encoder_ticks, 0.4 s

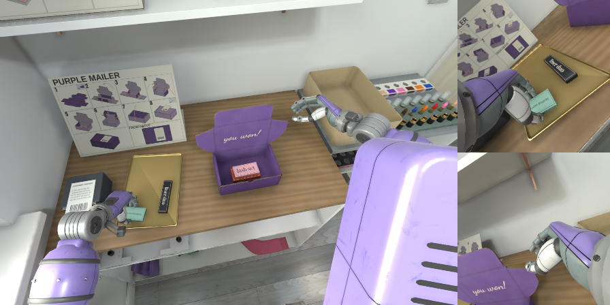R joints 101 60 -60 100 65 -31 78, 667 -177 1016, 35 78 -52, 94 -30 17, 26, tips 15 27 125, 21 67 126, 4 68 125, -13 67 121. L joints 52 70 -14 96 76 -60 -7, 530 413 821, 0 0 -100, -96 29 0, 39, tips 16 -18 124, 21 -73 126, 4 -73 125, -12 -72 122. Torso joints 321. Base. Camera 198 154 1548, 56 -13 -82, -22 -98 0
3202,2727,1362,3183,2785,1692,2940,26,15,27,125,21,67,126,4,68,125,-13,67,121,2639,2847,1888,3145,2912,1363,1970,39,16,-18,124,21,-73,126,4,-73,125,-12,-72,122,321,0,0,2048

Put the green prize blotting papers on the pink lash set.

3202,2726,1362,3182,2786,1692,2939,26,15,27,125,21,68,126,4,68,125,-12,68,121,2748,2835,1870,3184,2893,1261,2037,25,15,-31,122,20,-66,124,4,-69,124,-12,-70,121,321,0,0,2048
